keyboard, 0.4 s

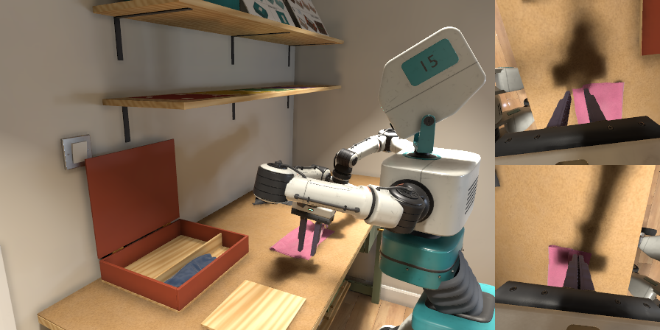R 308 553 1290, -21 98 6, 77 21 -60, 2. L 193 562 1072, -9 99 5, -86 -10 50, 33. Base. Camera 596, 0 25 97, 100 1 0

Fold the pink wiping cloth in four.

L> f10
